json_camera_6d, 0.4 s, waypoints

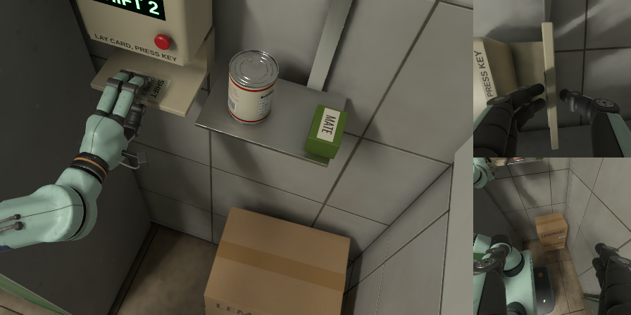R -144 574 360, 31 -22 92, 83 53 -15, 152, tips 0 -92 177, 15 90 178, -15 90 178. L -191 -129 792, 29 -78 56, -6 57 82, 26, tips 0 25 177, 15 -23 178, -15 -23 178. Camera 1841, 4 -51 -86
{"right": {"position": [-0.144, 0.574, 0.360], "rotation": [0.459, -0.817, -0.350, 0.834, 0.532, -0.148], "gripper": 0.152, "thumb": [0.000, -0.092, 0.177], "index": [0.015, 0.090, 0.178], "middle": [-0.015, 0.090, 0.178]}, "left": {"position": [-0.191, -0.129, 0.792], "rotation": [0.954, 0.276, -0.118, -0.062, 0.566, 0.822], "gripper": 0.026, "thumb": [0.000, 0.025, 0.177], "index": [0.015, -0.023, 0.178], "middle": [-0.015, -0.023, 0.178]}}

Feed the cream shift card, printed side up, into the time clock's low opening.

{"right": {"position": [-0.145, 0.574, 0.359], "rotation": [0.459, -0.817, -0.351, 0.834, 0.532, -0.148], "gripper": 0.152, "thumb": [0.000, -0.092, 0.177], "index": [0.015, 0.090, 0.178], "middle": [-0.015, 0.090, 0.178]}, "left": {"position": [-0.206, -0.095, 0.767], "rotation": [0.954, 0.275, -0.118, -0.061, 0.567, 0.822], "gripper": 0.054, "thumb": [0.000, 0.040, 0.177], "index": [0.015, -0.040, 0.178], "middle": [-0.015, -0.040, 0.178]}}
